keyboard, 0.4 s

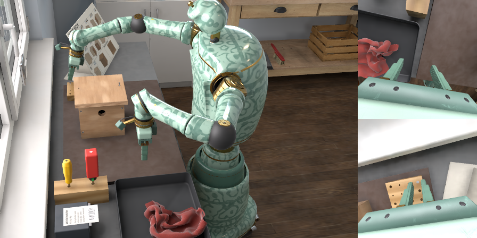R -467 1122 1827, -27 96 -7, -20 1 98, 20. L -69 1029 1192, 0 100 0, -17 0 99, 70. Base. Camera 1215, 3 59 80, 100 -6 0

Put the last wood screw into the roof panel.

R> a1 f4
